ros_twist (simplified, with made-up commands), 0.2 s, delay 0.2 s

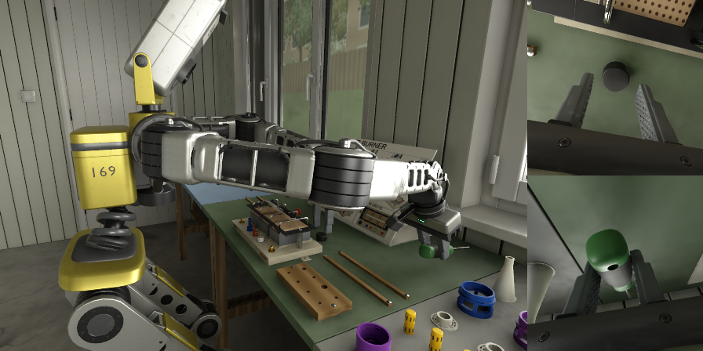R 614 -338 62, 42 6 -90, -8 100 3, 33. L 480 -75 44, 0 -1 -100, -3 100 -1, 46. Base. Camera -6 -779 398, 38 89 -23, 92 -39 -1

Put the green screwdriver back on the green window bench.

right_twist: {linear: {x: 0.002, y: -0.001, z: -0.063}, angular: {x: 0.00, y: -0.09, z: 0.06}}
right_gripper: {position: 0.000}
left_twist: {linear: {x: 0.000, y: 0.000, z: 0.000}, angular: {x: 0.00, y: 0.00, z: 0.00}}
left_gripper: {position: 0.046}
cmd_vel: {linear: {x: 0.000, y: 0.000}, angular: {z: 0.00}}
